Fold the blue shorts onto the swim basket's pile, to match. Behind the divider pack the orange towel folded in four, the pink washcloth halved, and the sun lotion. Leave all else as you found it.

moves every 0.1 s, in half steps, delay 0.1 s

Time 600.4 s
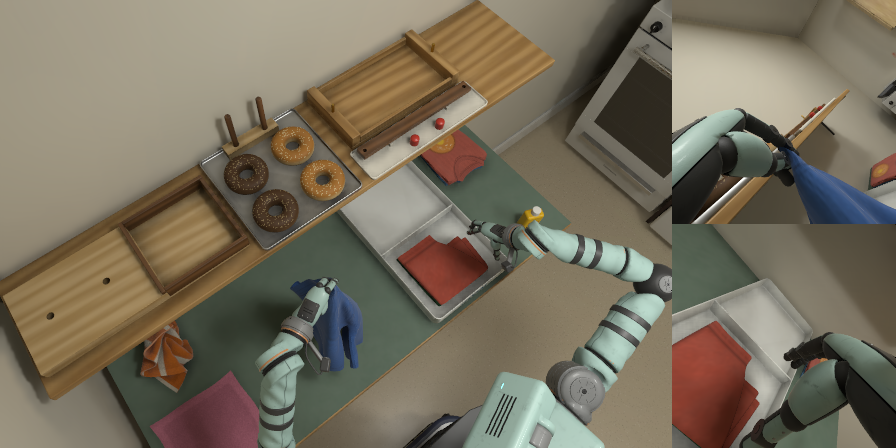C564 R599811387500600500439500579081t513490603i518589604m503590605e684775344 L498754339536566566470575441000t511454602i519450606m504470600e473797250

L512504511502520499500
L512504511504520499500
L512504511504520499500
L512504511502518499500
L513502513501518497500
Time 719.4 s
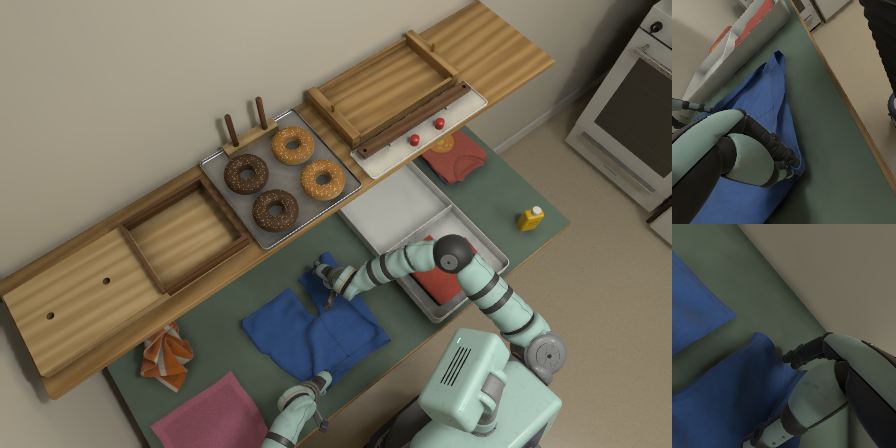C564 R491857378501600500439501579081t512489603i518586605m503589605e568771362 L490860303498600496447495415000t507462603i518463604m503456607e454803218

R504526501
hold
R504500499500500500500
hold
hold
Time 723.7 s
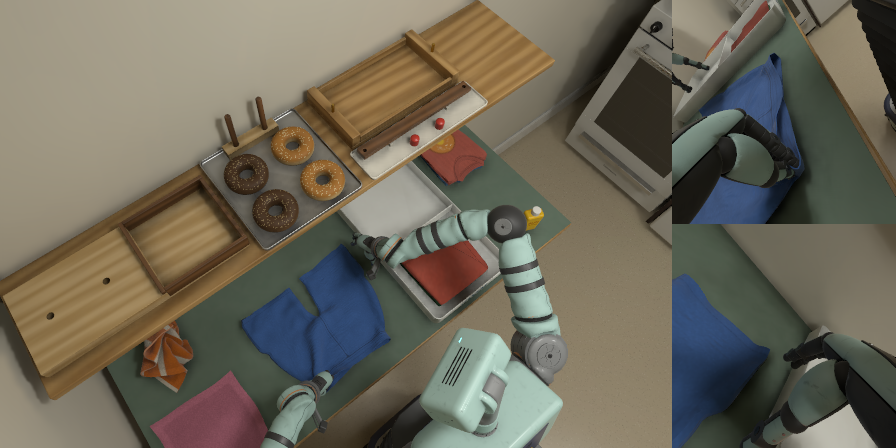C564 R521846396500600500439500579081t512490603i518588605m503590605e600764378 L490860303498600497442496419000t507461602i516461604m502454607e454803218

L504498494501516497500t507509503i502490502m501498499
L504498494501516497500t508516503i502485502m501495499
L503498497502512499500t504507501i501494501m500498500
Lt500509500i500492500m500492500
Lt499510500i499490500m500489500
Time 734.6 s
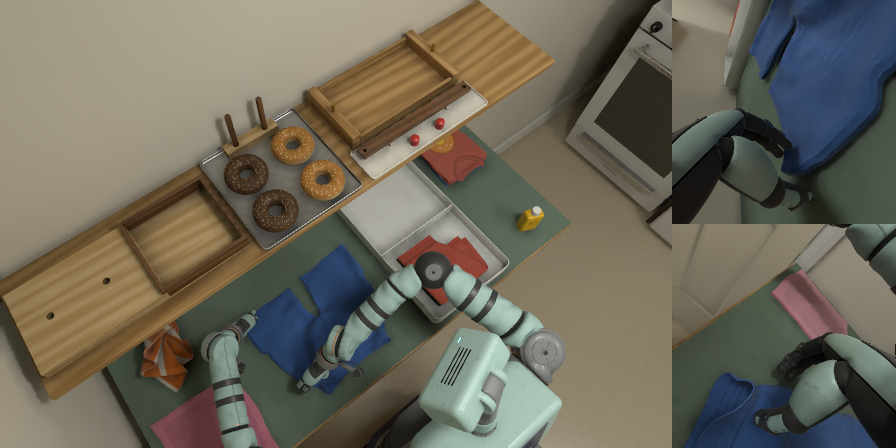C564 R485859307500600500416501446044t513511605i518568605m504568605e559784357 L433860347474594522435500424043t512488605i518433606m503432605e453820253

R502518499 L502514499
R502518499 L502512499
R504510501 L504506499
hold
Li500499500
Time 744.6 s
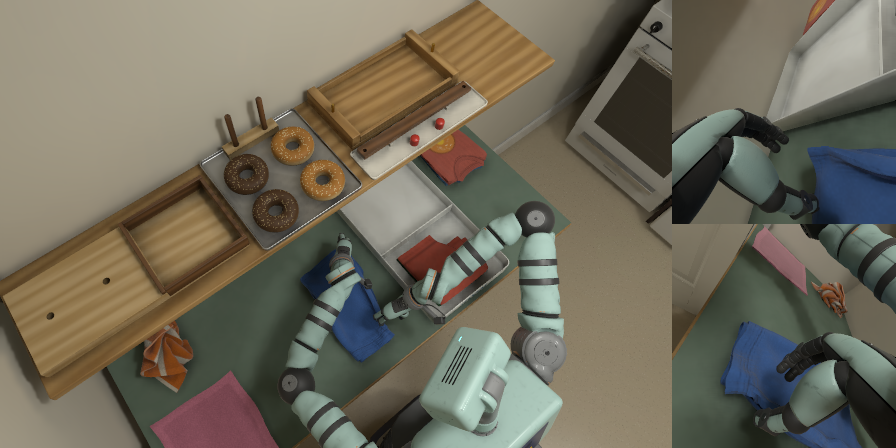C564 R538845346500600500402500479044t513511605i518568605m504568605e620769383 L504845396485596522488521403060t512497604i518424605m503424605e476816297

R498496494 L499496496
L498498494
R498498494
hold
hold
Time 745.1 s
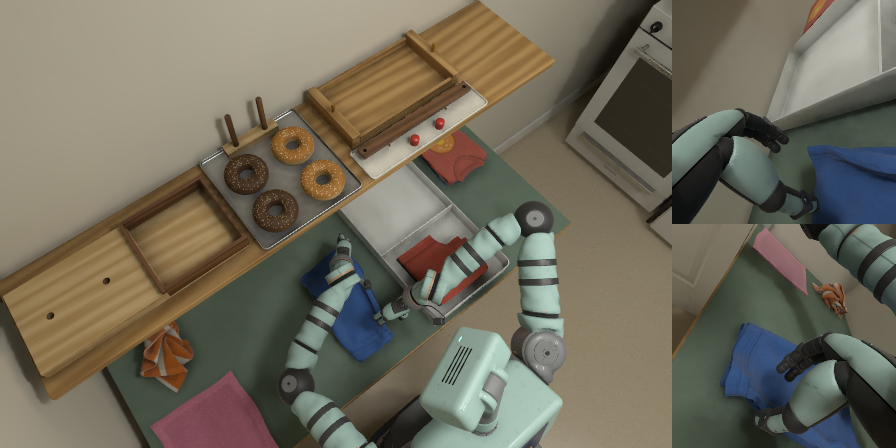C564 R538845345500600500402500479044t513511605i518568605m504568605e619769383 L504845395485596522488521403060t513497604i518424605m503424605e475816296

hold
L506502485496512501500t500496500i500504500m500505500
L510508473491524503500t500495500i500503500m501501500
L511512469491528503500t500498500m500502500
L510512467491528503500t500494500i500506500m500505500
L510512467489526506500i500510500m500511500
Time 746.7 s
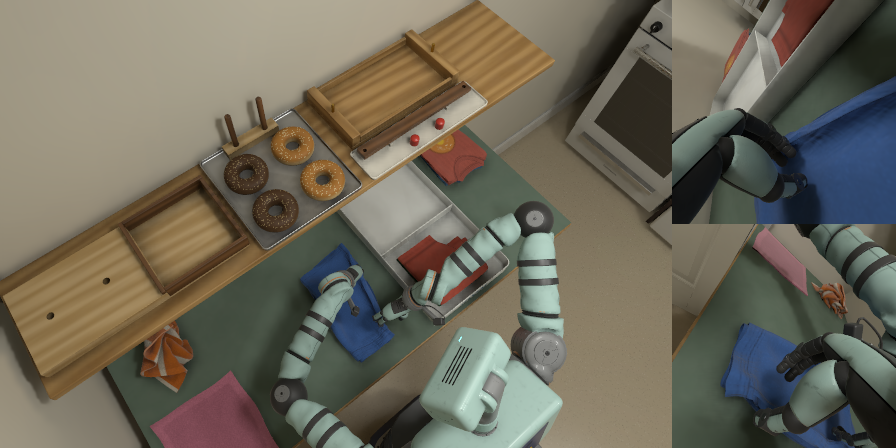C564 R538845345500600500402500479044t513511605i518568605m504568605e619769383 L511858379486599510439500421018t513476604i518445605m503445605e471820291

L518502511506498500500t501493499i500505499m500503499
L521496512506498500500t500500501i500501500m500501500
L523496511508496499500t500498500i500502500m500502500
L523498513508496499500t499503501i500497501m500499501
L523498513506498500500
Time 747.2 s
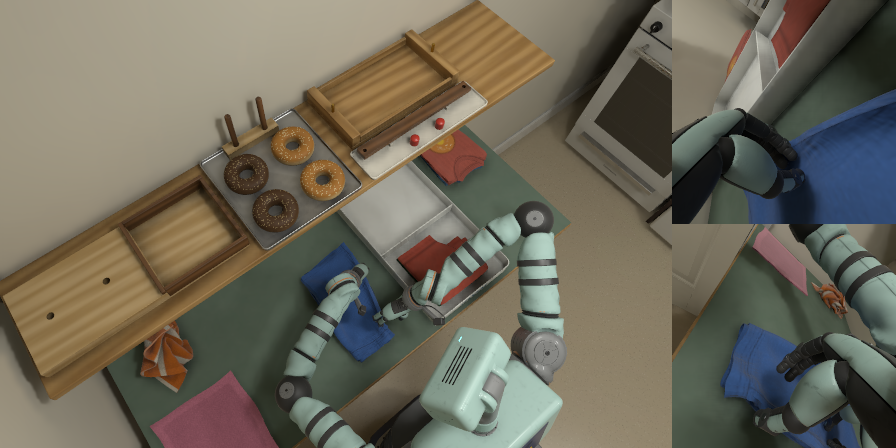C564 R538845345500600500402500479044t513511605i518568605m504568605e619769383 L517860383486598515441504419011t513473604i518450605m503448605e475823294

L521496512506498500500i500498500m500499500
L521496512508496499500
L523496513508496499500
L521494512506498500500t500503500i500497500m500497500
L513476506
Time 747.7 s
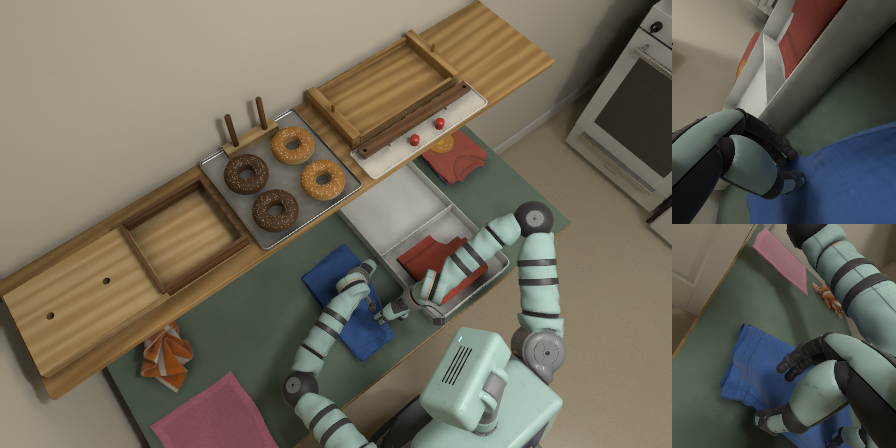C564 R538845345500600500402500479044t513511605i518568605m504568605e619769383 L523860387486597521443509418014t513474605i518448605m503447605e479824297

L504456499
L501448496t500504500i500496500m500496500
L499450498m500497500
L499470498
L501488497
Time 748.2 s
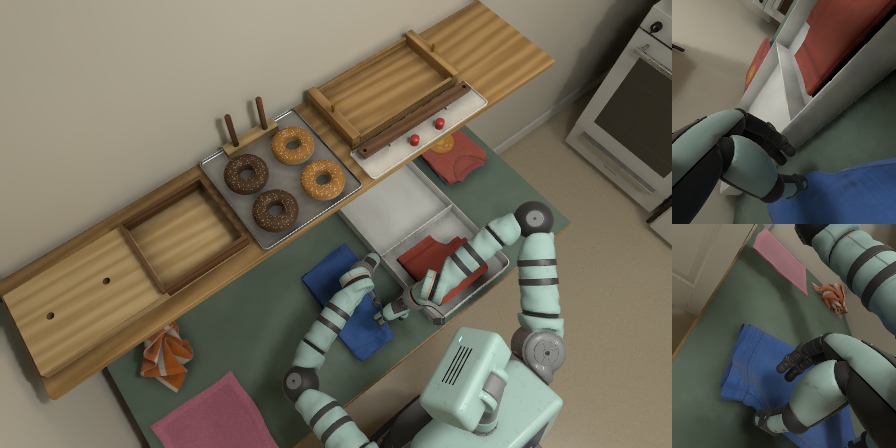C564 R538845345500600500402500479044t513511605i518568605m504568605e619769383 L523850388486597522443510418024t512479605i518442605m503442605e478818298

hold
hold
R503496491500512500500t500499500m500501500 L471488476497492497500t500502500i500498500m500498500
R504494482500524500500i500501500 L441478454492482494500
R501494478502528499500 L429474445489480493500t500506500i500494500m500494500
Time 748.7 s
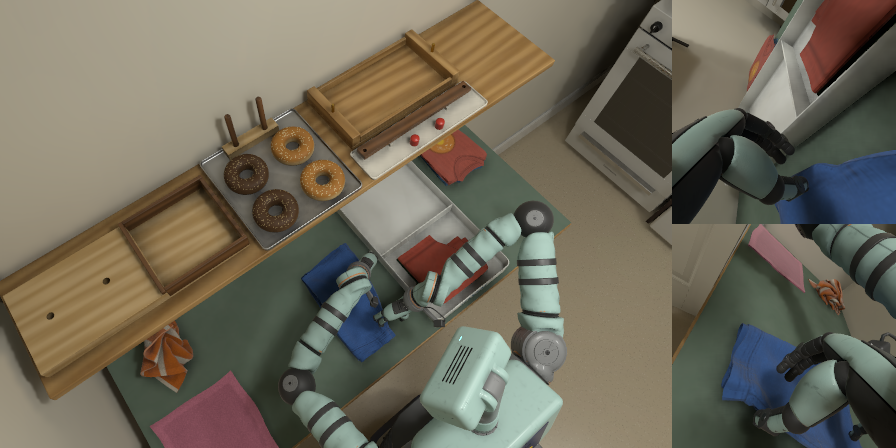C564 R538844344500600500401500488045t513511605i518568605m504568605e618769383 L517847383487597518449509414027t512480604i518441605m503441605e473817294

R501494478502528499500t500498500i500502500m500502500 L429474445490480495500t500502500i500498500m500498500
R504494480500528500500 L430474447490482495500t500507500i500494500m500494500
R504494482500528500500t500498500i500502500m500502500 L433476451489482493500t500502500i500499500m500498500
R503494484500526500500 L439478455490482495500t500507500i500493500m500493500
R501496477498520501500e454436463 L446480459490484495500t501506500i500494500m500494500
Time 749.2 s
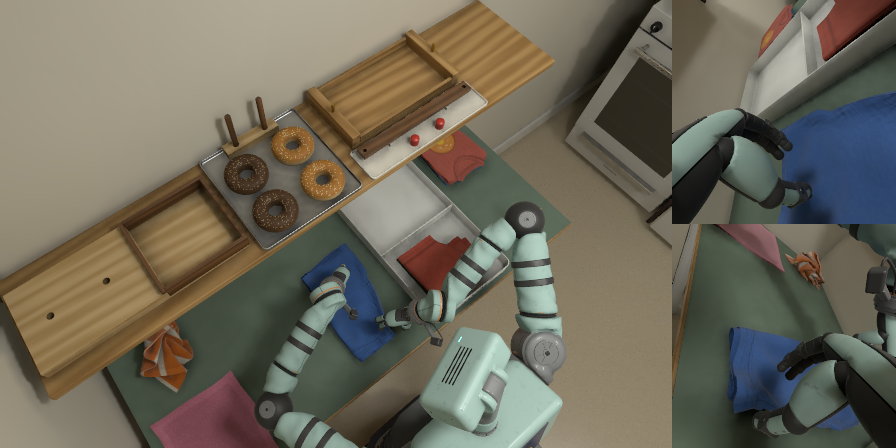C564 R539843339500600500401500514049t513509605i518570605m504570605e612768382 L499841369490599507465504406039t512486605i518435605m503435605e461811280

R500498481500520500500t500499500i500501500e433378417 L449482460492486496500t501503500i500497500m500498500
R492500488502526499500e431410426 L446486452494488496500t500504500i500497500m500497500
R484504489502532499500t500499500m500501500e436470458 L444490445496486495500t500503500i500498500
R479508488500534500500e436494473 L444494445499486496500i500497500m500497500
R479510488500532500500t500499500i500501500 L443496447499488496500t500502500m500498500
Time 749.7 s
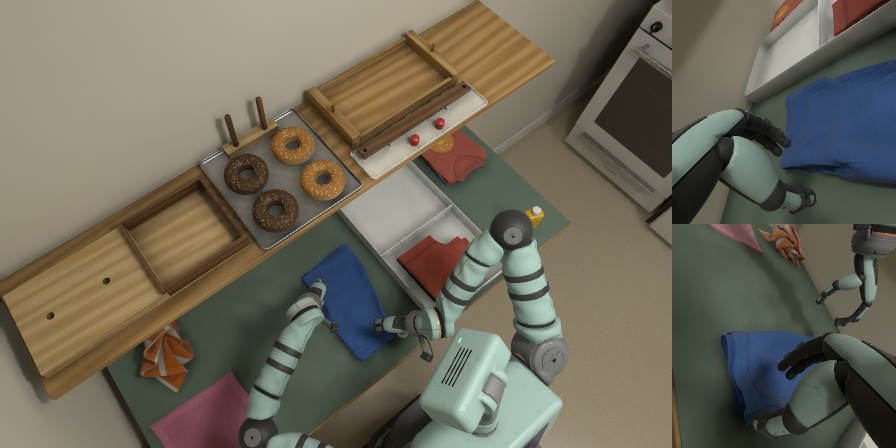C564 R536845335500600501407500536050t512508605i518571605m504571605e598750368 L486839357494600502477501403050t513492605i518430605m503430605e456808269

R479510486500532500500m500501500 L444492447499486496500
R480508484500532500500t500499500i500501500 L446492444499486496500t500502500i500498500m500498500
R480508484500530500500 L444492445499486496500
R479508486501530502500t500499500i500501500m500501500 L444492447499488496500
R479508488501532502500 L444494447497488497500t500501500
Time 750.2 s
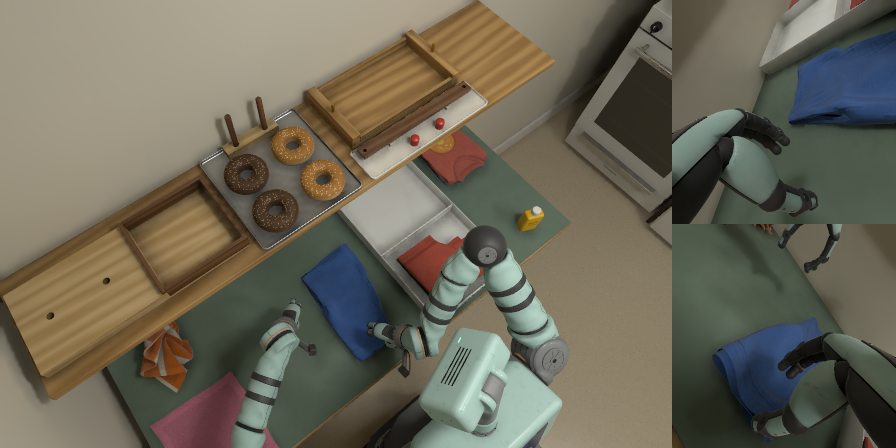C564 R530848332500600500422500562052t512507605i518572605m504572605e582749358 L470838342498600502489501401055t513494605i518427605m503427605e451805249

R484506489500528500500 L453494452499488496500
R493502492500516500500 L475494475
L496494493
L504496501498500501500
hold
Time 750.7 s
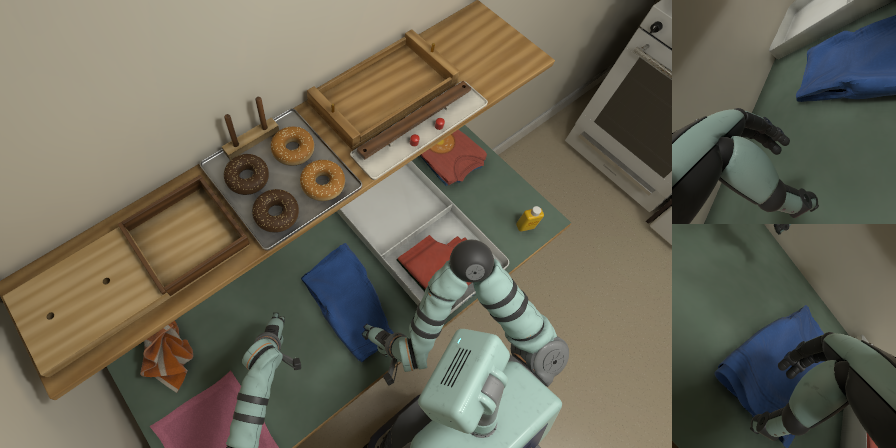C564 R527849330500600500433500574053t512507605i518572605m504572605e574749350 L462837334500600501496501400055t513495605i518427605m503427605e451803238

hold
hold
R502498499
R503498503 L504498501
R503496503
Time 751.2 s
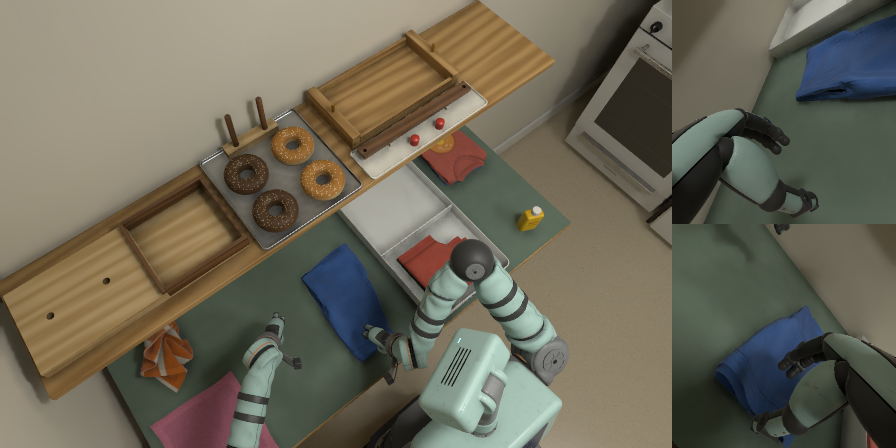C564 R527850330500600500433500574053t512507605i518572605m504572605e574749350 L462837334500600501496501400055t513495605i518427605m503427605e451803238

hold
hold
R505512503503496503500i500499500m500499500 L502496499
R506528506506492504500t500501500i500498500m500498500
R507532508506492506500t500505500i500497500
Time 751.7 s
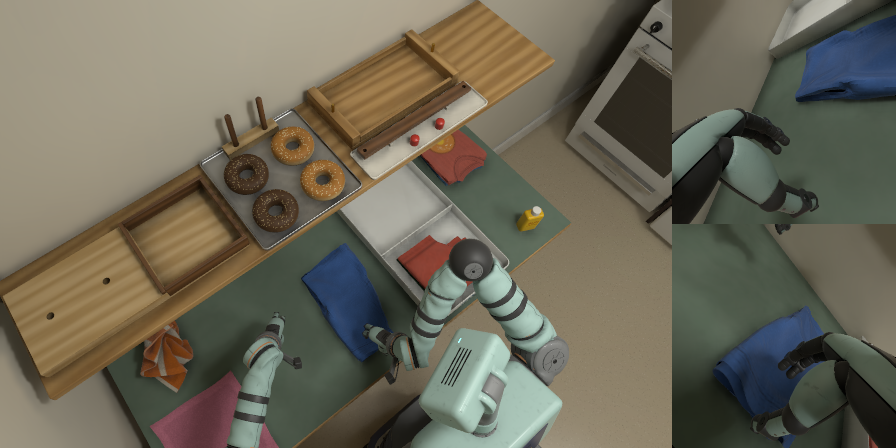C564 R527853331498600502431497572052t512507605i518572605m504572605e572752351 L462837334500600501496501400055t513495605i518427605m503427605e451803238

R507530508504494507500t500501500i500499500
R506528504503496503500t500506500i500496500m500498500
R504524501t500499500i500501500m500499500
R504524499i500501500m500501500
R502522499501500502500m500501500e488530515
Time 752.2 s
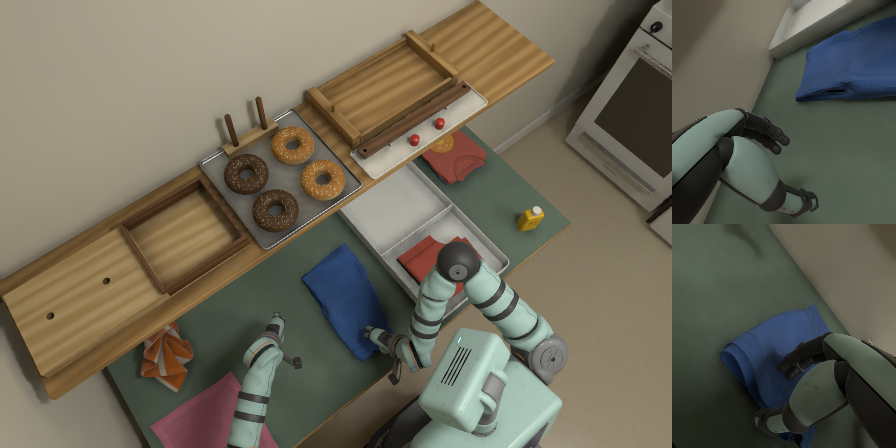C564 R528861332496600505428493570048t512510605i518570605m504570605e567759352 L462837334500600501496501400055t513495605i518427605m503427605e451803238

R502512499e494524515
hold
hold
Rt500502500i500497500m500497500
Rt500508500i500492500m500492500
Rt500512500i500488500m500488500
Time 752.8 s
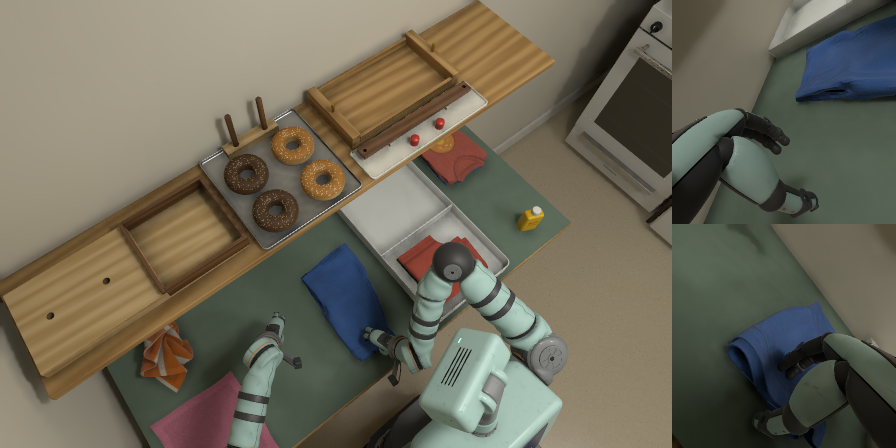C564 R528863332495600505428493570048t512509605i518569605m504570605e566762354 L462837334500600501496501400055t513495605i518427605m503427605e451803238

Rt500512500i500488500m500488500
Ri500492500m500492500
Rt501505499i500495499m500497499
Rt501512496i499490497m500494498
Rt502519494i499486496m500491497
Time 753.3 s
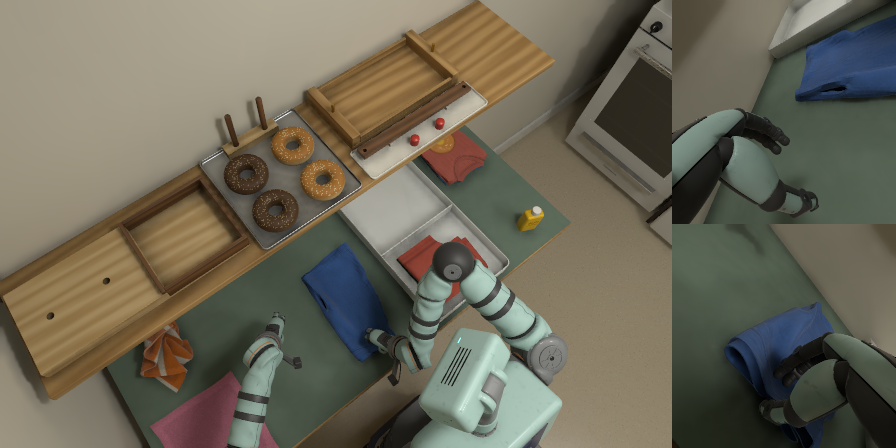C564 R527862332495600505429492570022t513523604i518557605m504559605e566762354 L462837334500600500496500400055t513495605i518427605m503427605e451803238

Rm500492498
Rt501511497
Ri500493498m500496499
Rt500506498
Rt500507498i500492498m500496500
hold
Ri500491497m500496499
Rt501509497i500490497m500495499
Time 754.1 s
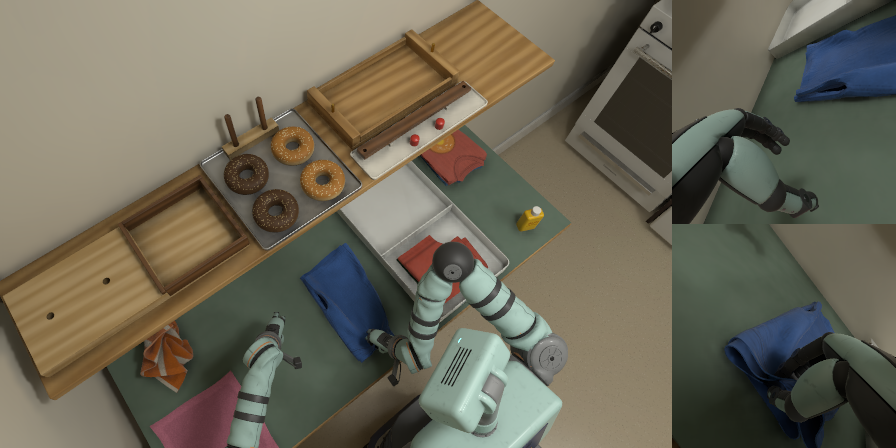C564 R527862332495600505428493570003t514535601i518550604m503551604e566762354 L462837334500600501496501400055t513495605i518427605m503427605e451803238

R504498499
R503480501i499490497m500495499
R501462504t500510496
R500454506i499490496m501495498
R495452510501500502500t501511496i499489496
R492452513
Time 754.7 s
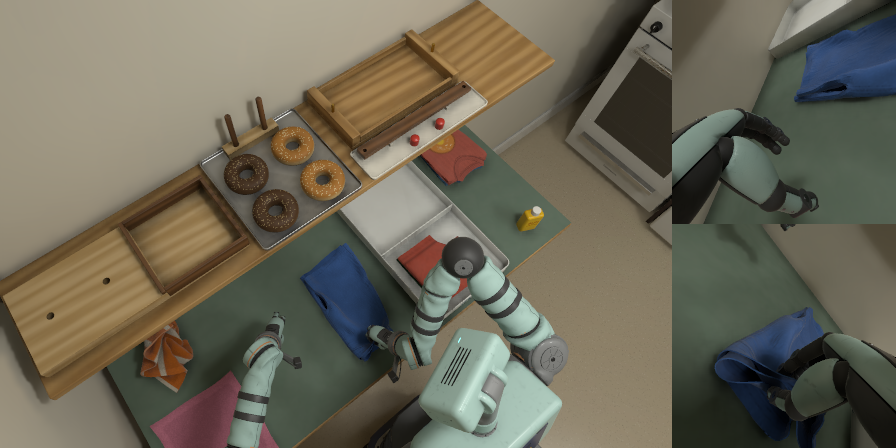C564 R527854334494600505429492570001t514535602i518548604m504549604e573754354 L462837334500600501496501400055t513495605i518427605m503427605e451803238

R489454518503500501500
R486456521m500495498
R483458525503500503500
R480458530
R481462532503498503500t501512495
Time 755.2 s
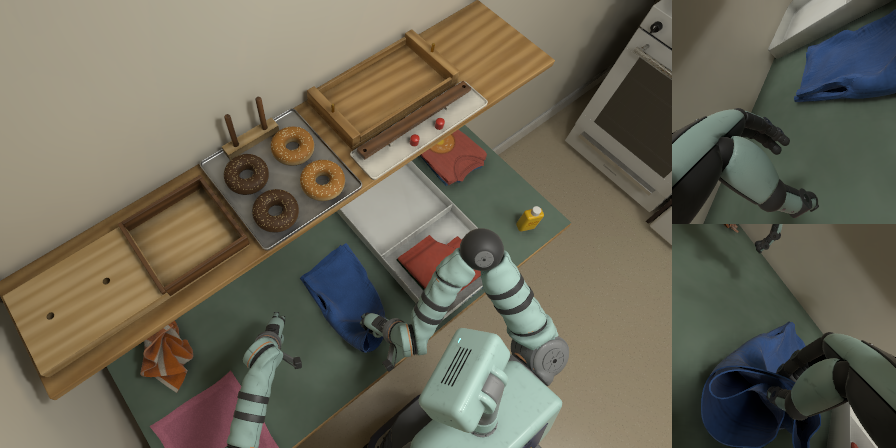C564 R522842341493599507429490569001t514535602i517549605m504548604e581748356 L462837334500600501496501400055t513495605i518427605m503427605e451803238

R478464535504498505500i500488496
R477466537504500505500
R475468540503500503500e516500510
R471470541504498505500m500495498e512502511
R470474544506498504500
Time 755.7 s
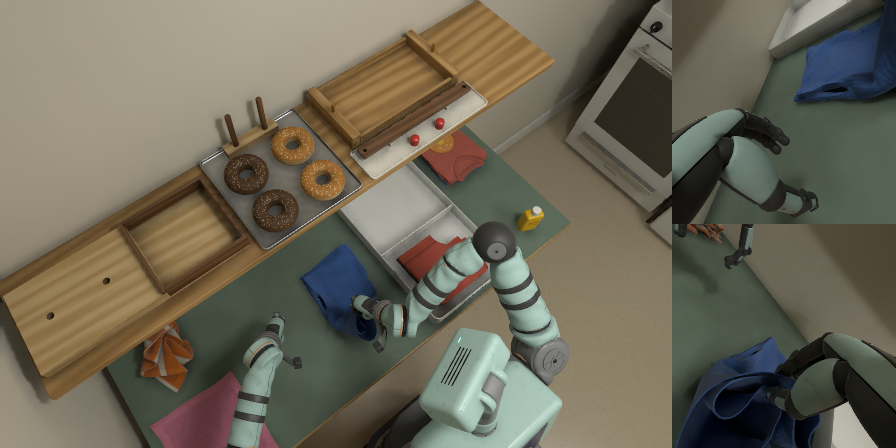C564 R514834351489599510428485568001t514534602i519548605m504548604e587747359 L462837334500600501496501400055t513495605i518427605m503427605e451803238

R469478546506500504500
R470482548504500505500t500513495i498488495m500495498
R470484548504498505500
R468488549504498507500
R468490549506498506500
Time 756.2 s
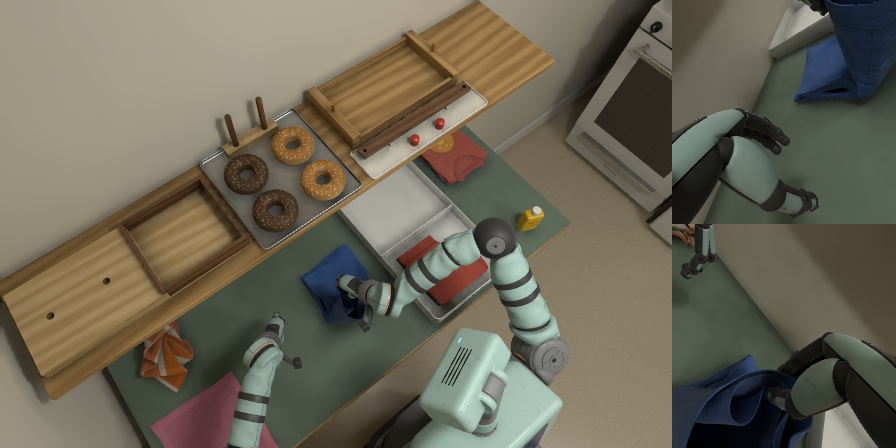C564 R504830364485598514428480566001t514534603i517548605m504547605e587751364 L462837334500600500496500400055t513495605i518427605m503427605e451803238

R468494549506498504500m500495498
R468498549504500505500e485526511
R468502549504500507500e482528510
R468504549506498506500e483530512
R470508548506498506500
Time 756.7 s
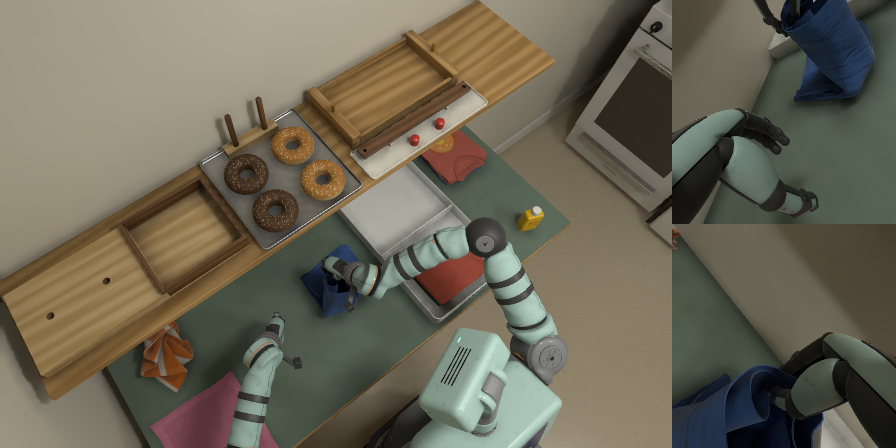C564 R493830378481597517428474564000t514535603i517548605m504547605e584758367 L462837334500600501496500400055t513495605i518427605m503427605e451803238

R471510545
R471516541504498505500
R471518541504498507500
R473520540504500505500t501513495
R477524537504500505500
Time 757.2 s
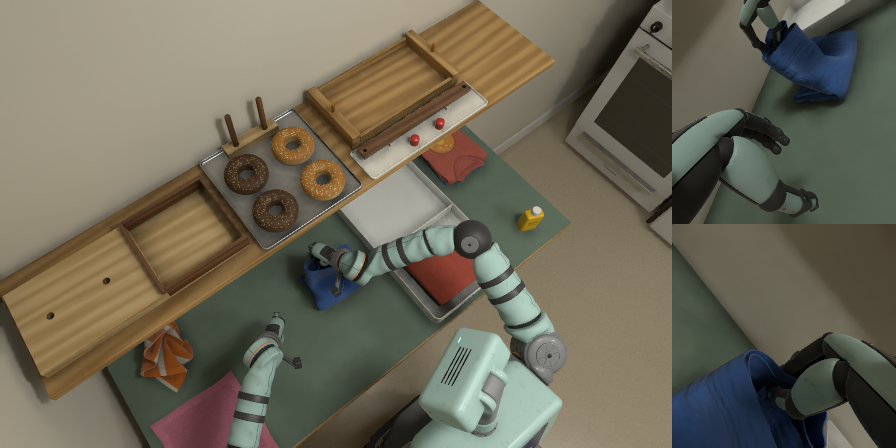C564 R484836390477595520429469563000t514535603i517548605m504547605e579768370 L462837334500600500496500400055t513495605i518427605m503427605e451803238

R480526534504498505500e473540502
R481528532504498505500i500487495e475542502
R480530530
R483532527503500503500
R488538521503500503500t501514494m500494497
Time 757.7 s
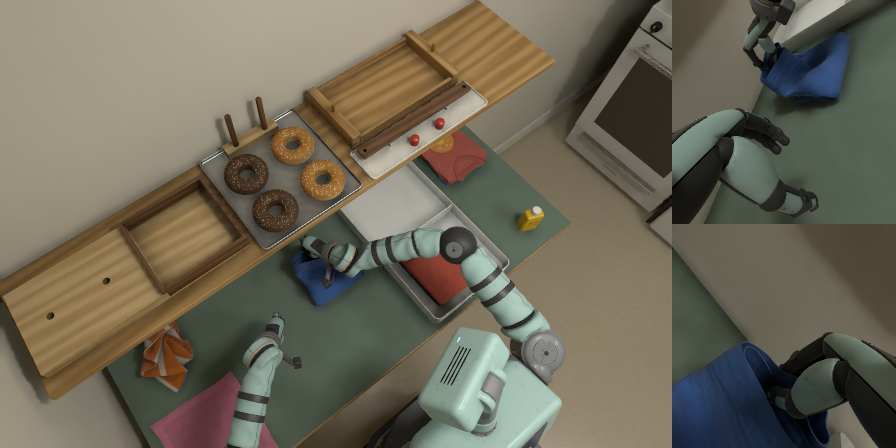C564 R477845399474594522429465561000t514535603i518548605m504547605e573779370 L462837334500600501496501400055t513495605i518427605m503427605e451803238

R489536518503500503500
R492538515
R496540512503500501500
R498542507
R501538504501500502500e488538496
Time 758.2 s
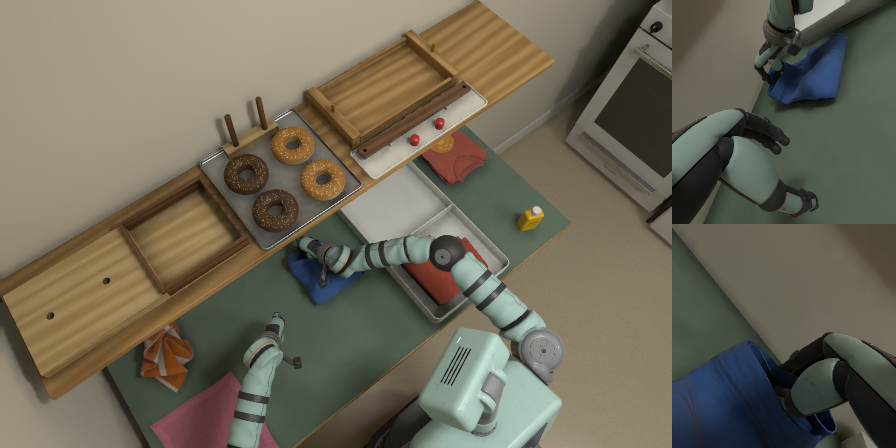C564 R474857403473593524429464561000t514535603i518548605m503547605e570791370 L462837334500600501496500400055t513495605i518427605m503427605e451803238

R502520499e490522495
Re494512496
R504498499
hold
R504498499
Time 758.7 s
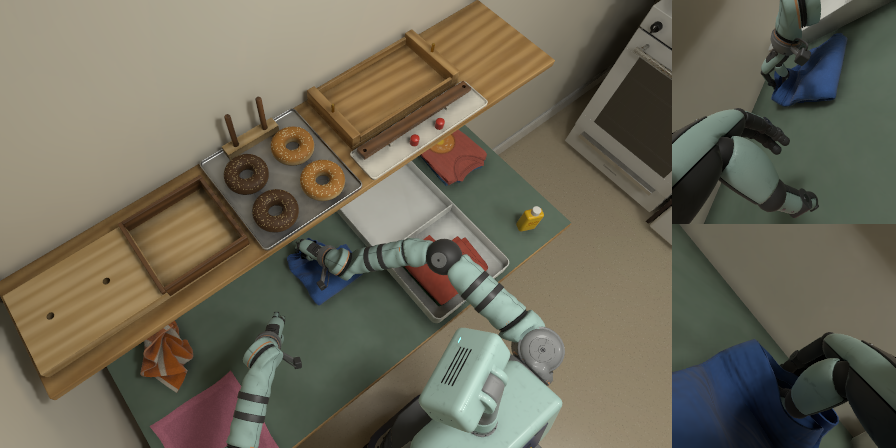C564 R474860404472593524429463560000t514535603i518548606m503547605e569793370 L462837334500600501496501400055t513495605i518427605m503427605e451802238

hold
R503496501t500510496i499490496m501496498
R501496504501500502500t499500500i499497499m500501500
R499496504t499494502i500501500m500503501
R499496504503500501500t499493502i500503500m500504500
R499496504503500501500t499491502i500505500m500505500
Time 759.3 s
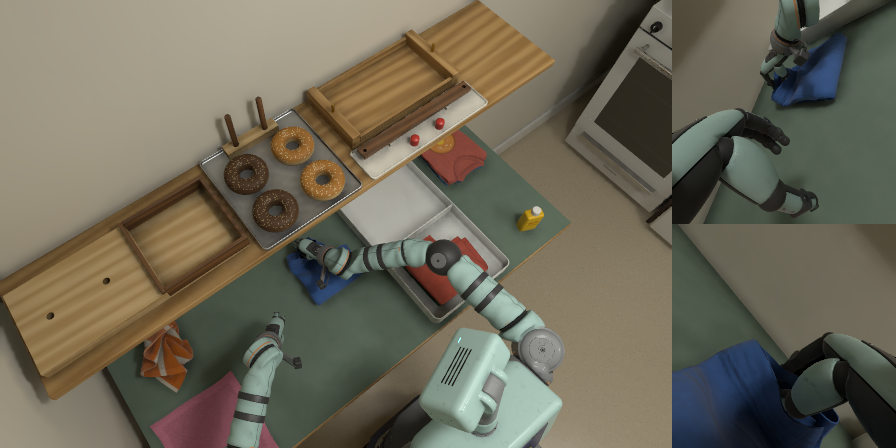C564 R473860405471593524430462560005t513532604i518549606m503549605e568794370 L462837334500600501496501400055t513495605i518427605m503427605e451802238

R499496503t499494501i500503500m500503500
R499496503501500504500t499494500i500504500m500504500
R501496504t500499500i500501500m500501500
R501496504503500501500t500496500i500505500m500504500
R499496504t500499500i500502500m500501500
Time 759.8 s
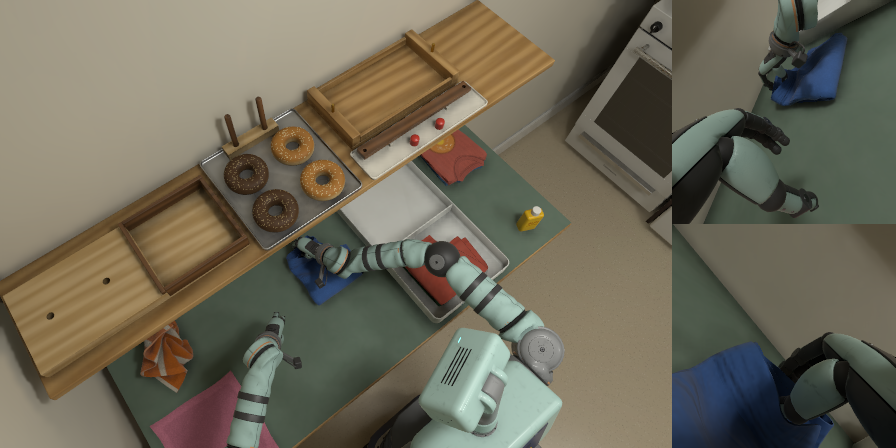C564 R472860406470592526430460560017t512524605i518554606m503554605e568795369 L462837334500600501496500400055t513495605i518427605m503427605e451802238

R499494504501500502500t500495500i500505500m500506500
R499494504501500504500t500499500i500501500m500501500
R499490504503500503500t500496500i500504500m500505500
R500486506503500503500t500499500i500501500m500501500
R498482507503500503500t500496500i500504500m500504500
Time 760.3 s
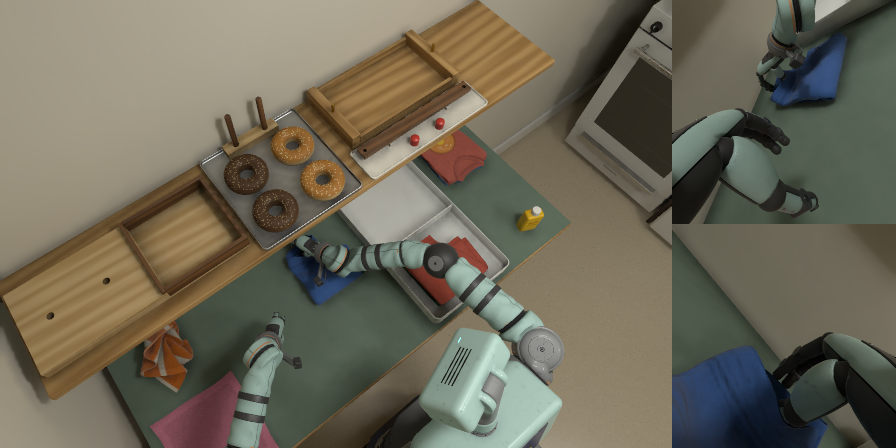C564 R471858408468591527431458559026t512520605i518558606m503559605e567796369 L462837334500600500496500400055t513495605i518427605m503427605e451802238

R498482507503500503500t500499500i500501500m500501500
R498482507503500503500t500497500i500503500m500503500
R498482507503500503500t500499500i500501500m500501500
R503476501t501497500i500503500m500503500
R508470497501500502500t501499500i500501500m500501500
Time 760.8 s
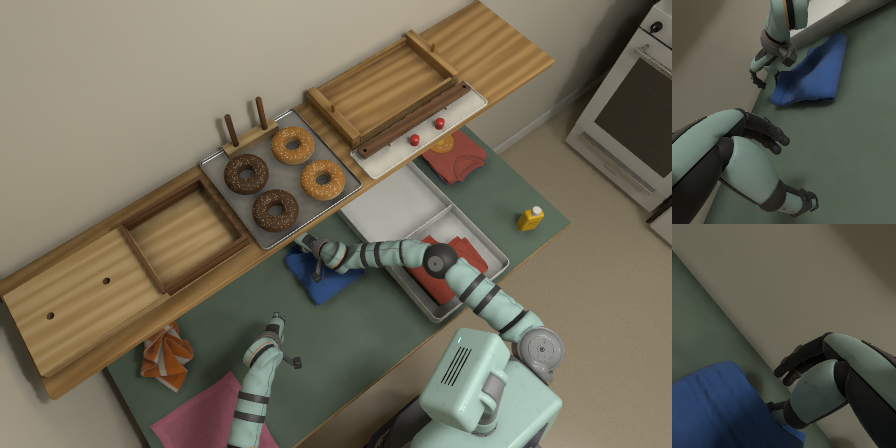C564 R469854410466589530432455558032t512517605i518562606m503562605e567795369 L462837334500600500496500400055t513495605i518427605m503427605e451802238

R510466499t500497500i500503500m500503500e500476500
R509468497t500499500i500501500m500501500
R508466497t500497500i500503500m500503500
R508468499
R508480497
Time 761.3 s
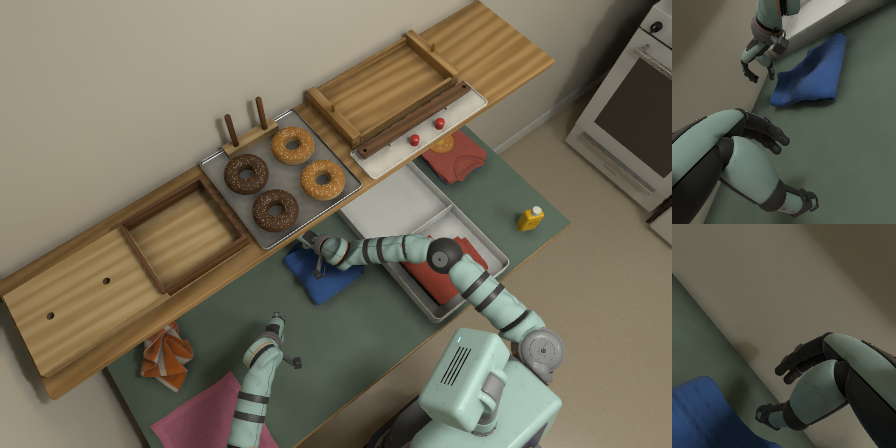C564 R470846410465589530432454558037t513515605i518565606m503565606e569788370 L462837334500600501496501400055t513495605i518427605m503427605e451803238

hold
hold
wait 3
R506496498
hold
hold
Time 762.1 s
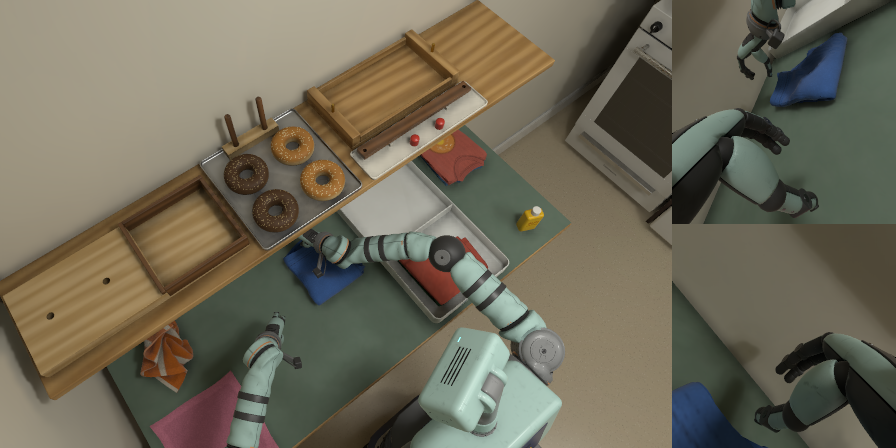C564 R471845410465589530432454558040t513513605i518566606m503566606e570787370 L462837334500600501496500400055t513495605i518427605m503427605e451803238

R532498483500496500500t500499500 L520502515509494501500i500501500
R560498465501492502500i500501500 L535506529520490502500t500499500m500501500
R571496460501490504500 L542506532523488501500t500496500i500503500m500502500
R569498460501490502500t500498500m500501500e563484532 L543508534523490501500t500498500i500502500
R567498461501488502500e561484526 L540510533522490503500t500497500i500503500
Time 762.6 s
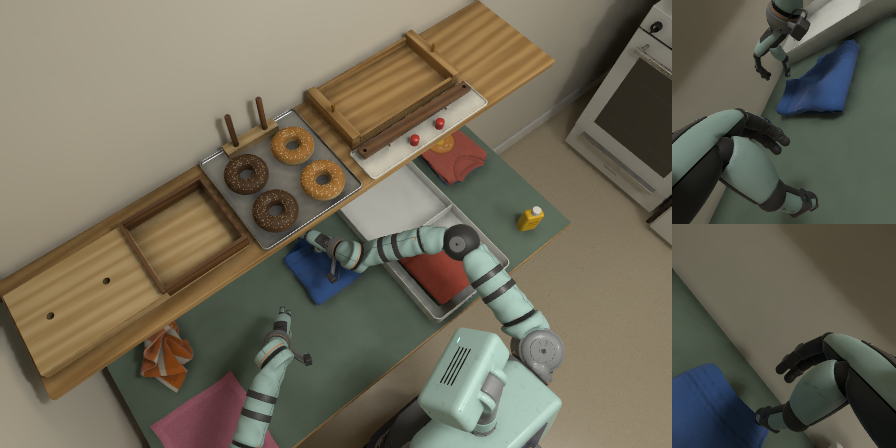C564 R482845403462588529430453553041t513513605i518566606m503566606e584783378 L468839341498599514503514401052t513493605i518428605m503428605e451808241

R566498459501488502500i500501500 L539510534522488503500t500492500i500506500m500503500
R566498459500490500500m500501500 L540508533523488501500t500498500i500502500m500501500
R567498461500490500500i500501500m500501500 L540508533523490501500t500493500i500505500m500504500
R569496460501490502500e558498515 L540508533524490503500t500503500i500498500m500501500
R569498460501490502500t500499500i500501500m500501500e556496511 L540510533524490503500t500502500i500499500
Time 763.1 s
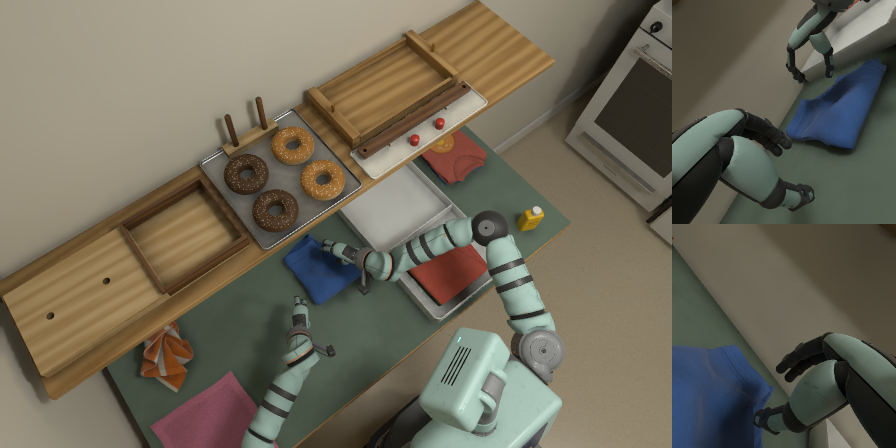C564 R500844393458587526426451545043t512511605i518567606m503567606e601780385 L478842351494594534513535407043t513487605i518434605m503431605e453821248

R567500461500490500500e556498509 L540510533522490503500
R563500462500490500500e551502506 L538510532522490501500
R544512475 L529516524515492499500
R524522490 L520522515
R515528495 L515526508501500502500
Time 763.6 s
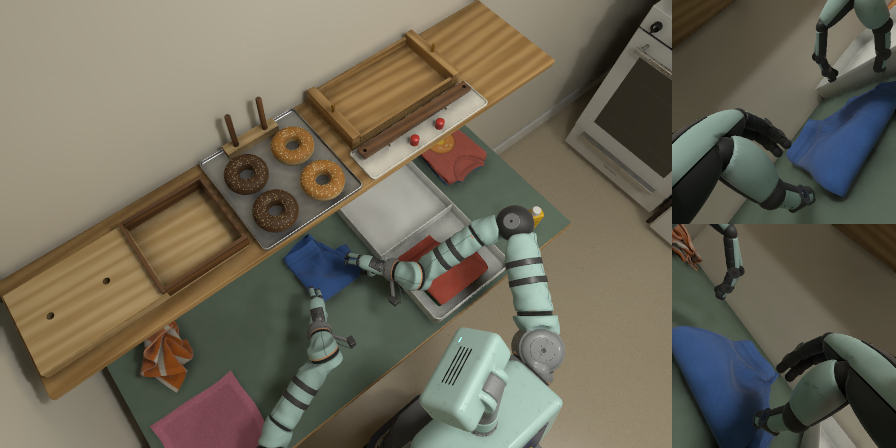C564 R515846385456586523423450540045t512511605i518568606m503568606e613782387 L487847360490587549520550416046t513490605i518432605m503431605e459835256

R515528495 L513526508e509514510
R515526495 L513524508
R515524495 L515522508
R509514497 L509514503
hold
